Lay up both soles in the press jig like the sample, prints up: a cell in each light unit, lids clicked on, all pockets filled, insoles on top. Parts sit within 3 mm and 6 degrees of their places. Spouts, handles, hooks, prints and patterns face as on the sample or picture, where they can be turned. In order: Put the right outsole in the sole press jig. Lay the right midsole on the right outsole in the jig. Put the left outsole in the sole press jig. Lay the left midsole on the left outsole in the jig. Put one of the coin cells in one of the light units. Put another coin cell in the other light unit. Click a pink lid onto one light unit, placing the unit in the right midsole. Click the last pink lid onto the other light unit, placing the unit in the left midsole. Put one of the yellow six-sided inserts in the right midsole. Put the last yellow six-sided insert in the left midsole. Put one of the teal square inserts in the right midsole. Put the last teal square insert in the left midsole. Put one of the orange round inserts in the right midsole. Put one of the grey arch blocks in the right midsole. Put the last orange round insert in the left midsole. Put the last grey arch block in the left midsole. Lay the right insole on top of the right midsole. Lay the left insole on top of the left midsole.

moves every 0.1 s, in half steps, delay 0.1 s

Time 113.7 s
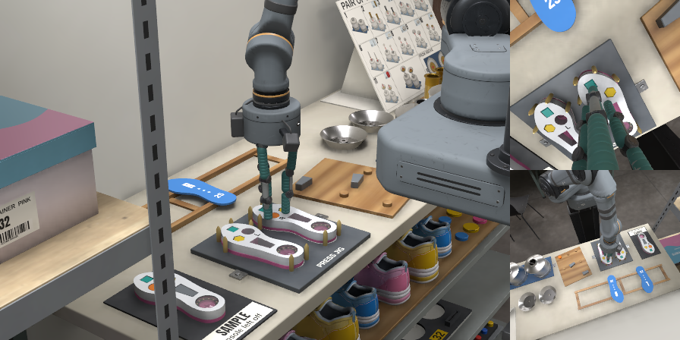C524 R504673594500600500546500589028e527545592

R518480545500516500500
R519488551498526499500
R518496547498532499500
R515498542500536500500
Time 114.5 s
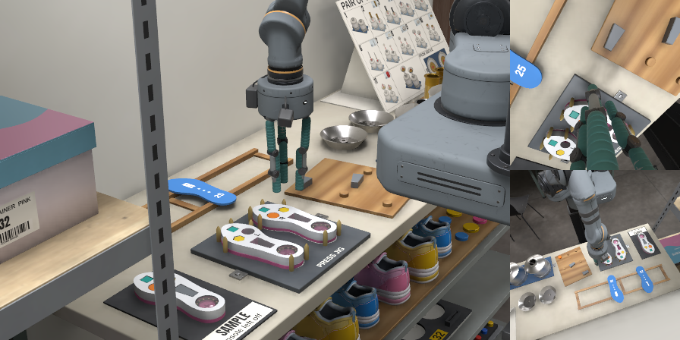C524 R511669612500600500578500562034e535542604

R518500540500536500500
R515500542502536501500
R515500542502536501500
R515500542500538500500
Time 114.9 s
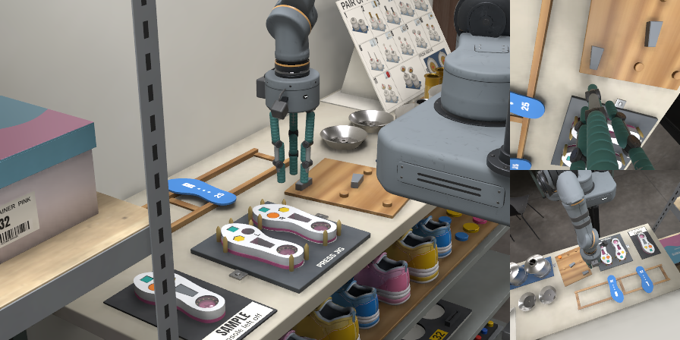C524 R514669621500600500592500539034e540543609

R517500542500538500500
R517502542500536500500
R515504542502534501500
R516510546502526499500
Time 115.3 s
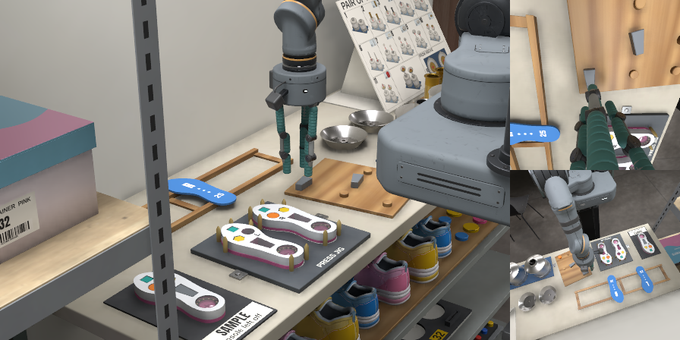C524 R518669630499600499599501512034e543543615

R518516547501518498500
R512522530500510500500
R503522511
R500514500
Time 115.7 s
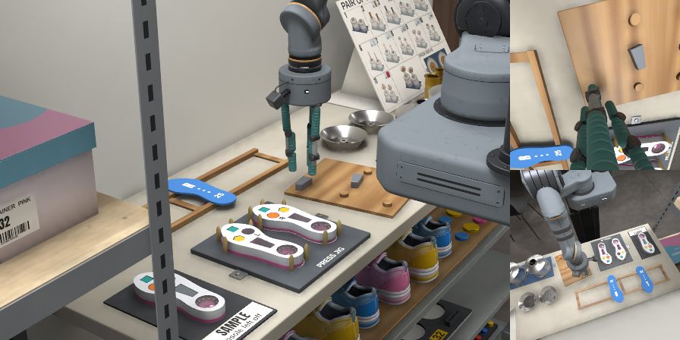C524 R521673638500600499600500500034e545547621

R499504498
hold
hold
R501510498
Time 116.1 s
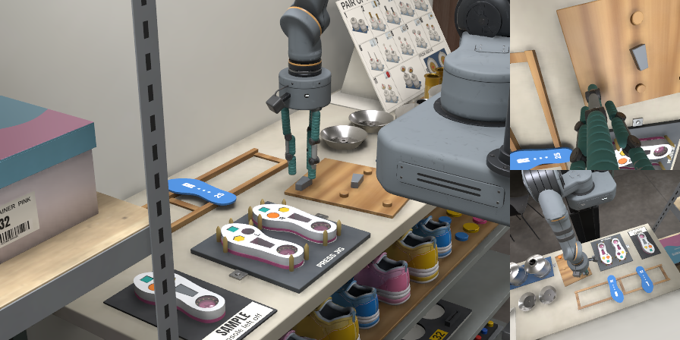C524 R521674638500600500600500500034e544548621

R501520498
R499520498
R498514499500500500484
R500508500
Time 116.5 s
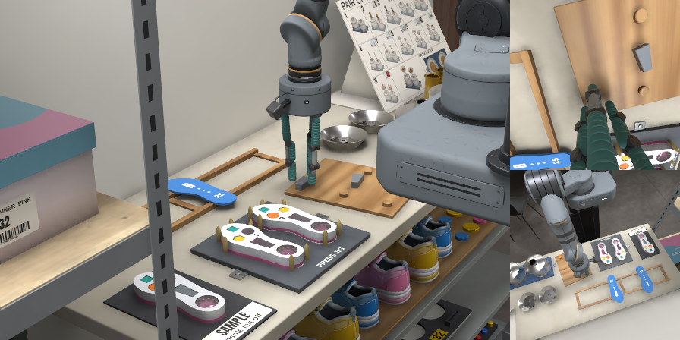C524 R521678638500600500600500500034e543550622

hold
R500500500
hold
hold
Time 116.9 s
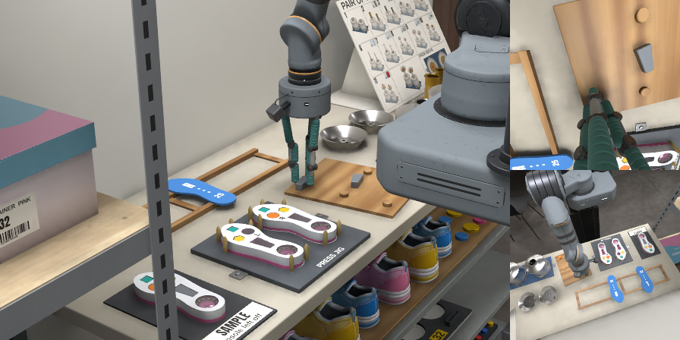C524 R521678638500600500600500500022e542551622

R501482498500500500495
R499464496
R498454479500496500500
R494456463500490500500
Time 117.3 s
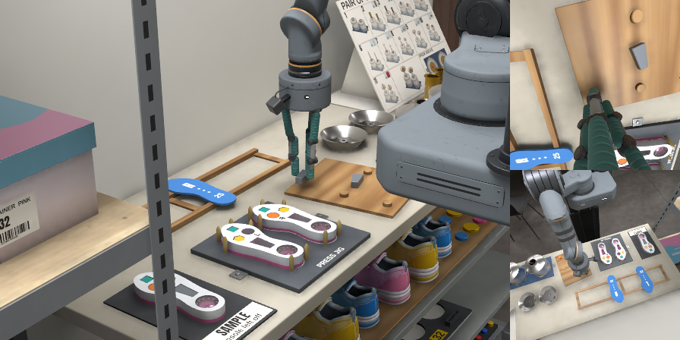C524 R520673637499600500600501500022e544548621

R493468459500478500500
R495484461498466499500
R496496463498462499500
R495500465498462499500
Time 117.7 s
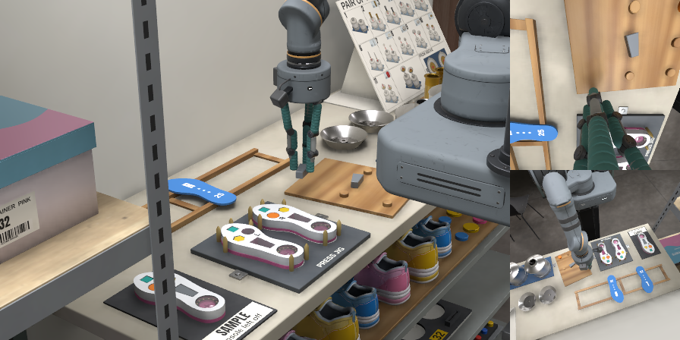C524 R519667628499600500598501519022e544541615

R493500465500460500500
R495500465500460500500e498496477
R495500465498462499500
R495500465498462499500
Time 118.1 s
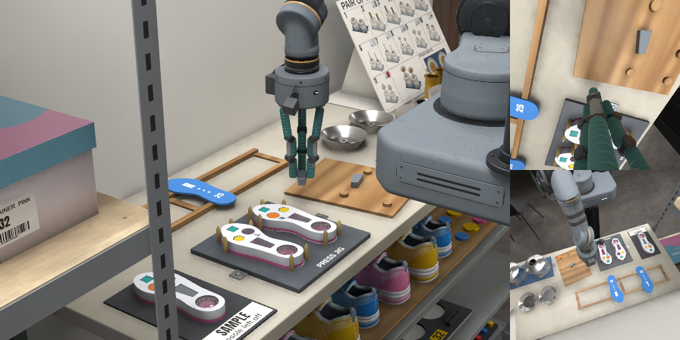C524 R518667621500600500588500547022e543540610

R495500465500462500500
R495500465500462500500
R495500465498460499500
R495500465498460499500
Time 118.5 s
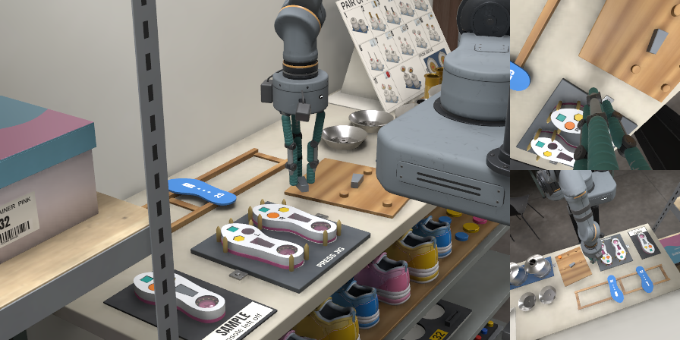C524 R517667613500600500571500570022e541540605

R493500465500462500500
R493500465500462500500
R496500463498462499500
R495500465498462499500
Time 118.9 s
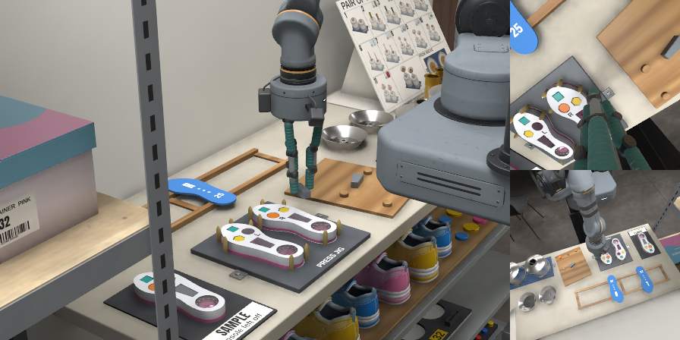C524 R516667605500600500547500588022e538539600

R495500465500460500500
R496502463500462500500
R494506457500470500500
R492512454498478499500
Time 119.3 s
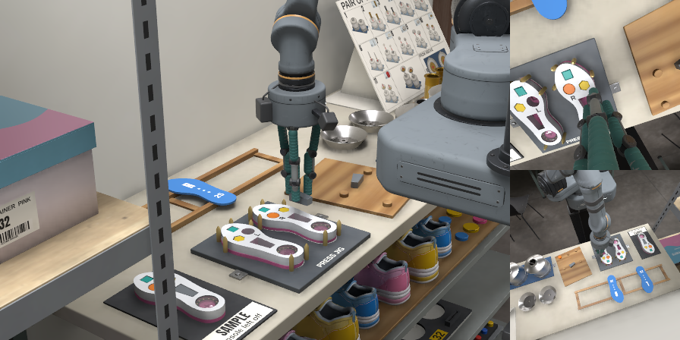C524 R515668597500600500521500598022e536538595

R497518468498486499500
R499522487
R499516498
hold
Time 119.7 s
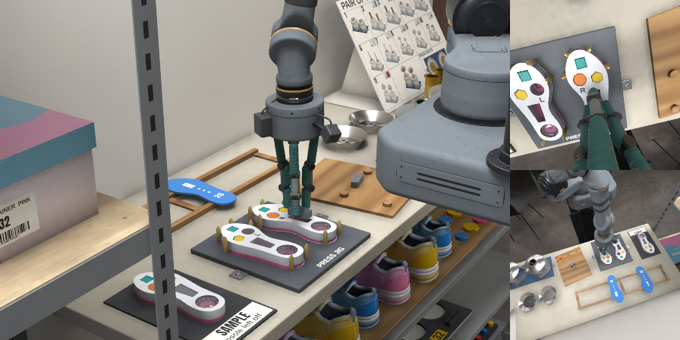C524 R514672592501600499512501599022e532541591

hold
hold
R499500502502502501500
hold
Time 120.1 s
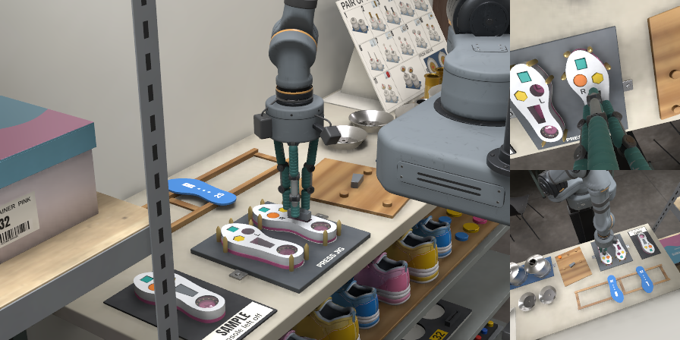C524 R514672592500600499513501599022e532542591

R499504502500502500500e506506500
R500506500
R500508500
R500510500
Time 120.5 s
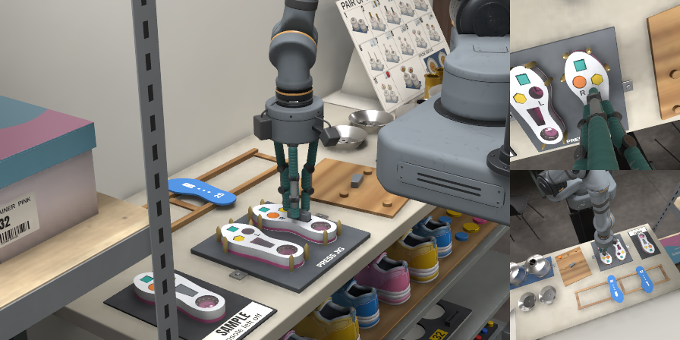C524 R514673592500600500514500599022e532542591

R498510501
R500508500
hold
R502502501
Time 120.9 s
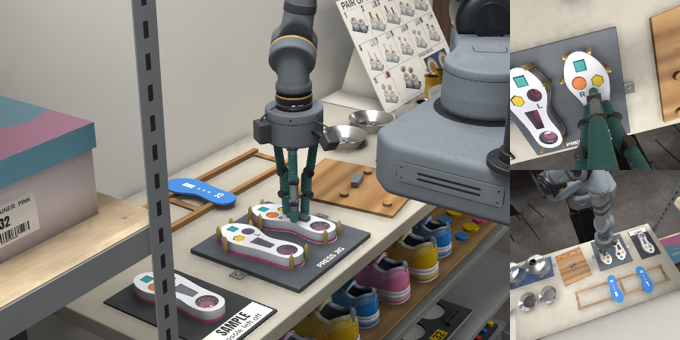C524 R514675592500600500514500599022e531544591

R500502500500500500510
R500502500500502500508
R500500500
R500500500500500500500
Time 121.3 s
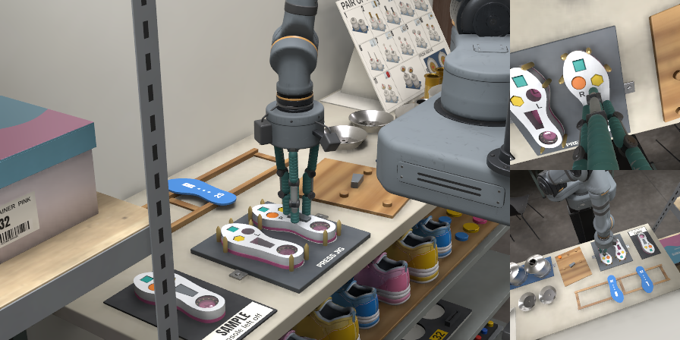C524 R514675592500600500515500599029e531544591

R499502502
hold
hold
hold
R501486502
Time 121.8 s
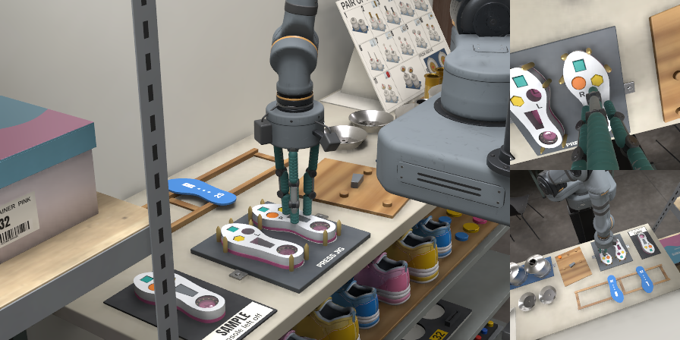C524 R514675592500600500514500599030e531544591

R509472507500500500503
R534472526500504500500
R562480547500510500500
R579488560500518500500
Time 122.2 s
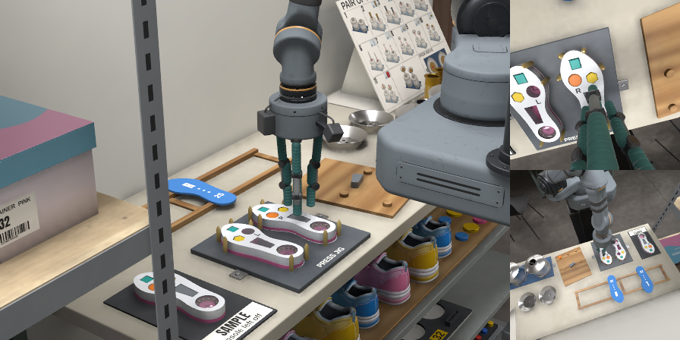C524 R517670595500600500516500599033e536540592

R583496565500526500500
R583500565500528500500
R583500565501528498500
R583500565501528498500
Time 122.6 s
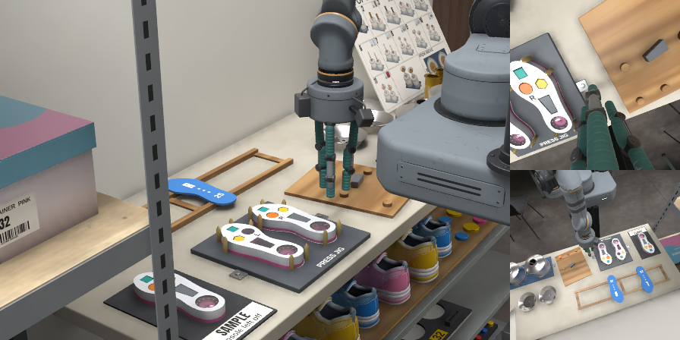C524 R534669608499600500532500595033e548537603

R585500566500528500500
R583500567500528500500
R583500565500528500500e587506539
R583502565500528500500e588510535
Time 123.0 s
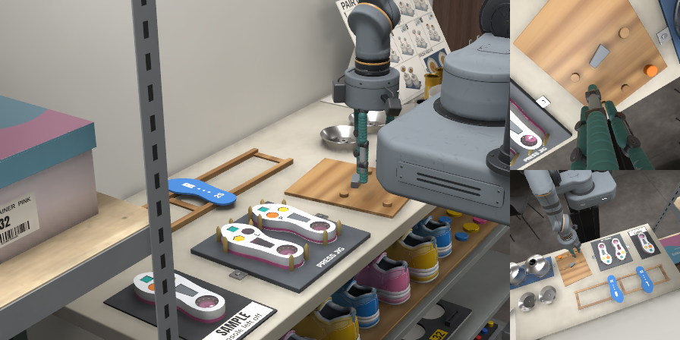C524 R552669623500600500551500586033e562537615

R582502563501526498500e576508534
R569510555501518498500e556512537
R554520545501510498500
R530524525
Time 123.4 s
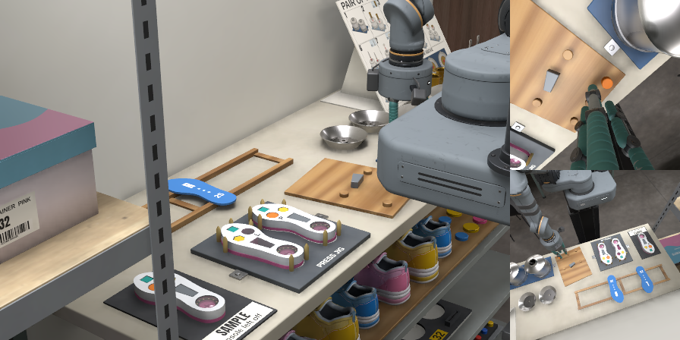C524 R570670636500600499566501575033e579539623

R510524509
R500514500
hold
hold
